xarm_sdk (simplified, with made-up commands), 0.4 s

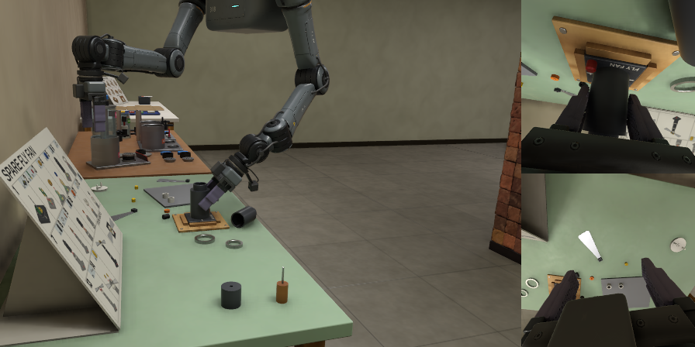R 541 22 260, 0 0 -100, 0 -100 0, 94. L 326 258 62, 66 -24 -71, 35 94 0, 54. Base. Camera 960 1319 438, -60 -76 -23, -79 61 3
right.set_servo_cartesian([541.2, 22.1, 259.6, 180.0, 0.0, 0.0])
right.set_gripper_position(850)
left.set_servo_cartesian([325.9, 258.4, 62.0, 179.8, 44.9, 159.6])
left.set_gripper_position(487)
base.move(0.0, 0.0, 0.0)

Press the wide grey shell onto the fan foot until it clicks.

right.set_servo_cartesian([540.9, 22.1, 259.4, 180.0, 0.0, 0.0])
left.set_servo_cartesian([319.9, 259.2, 43.7, 180.8, 43.4, 160.8])
left.set_gripper_position(401)
base.move(0.1, 0.0, 0.0)
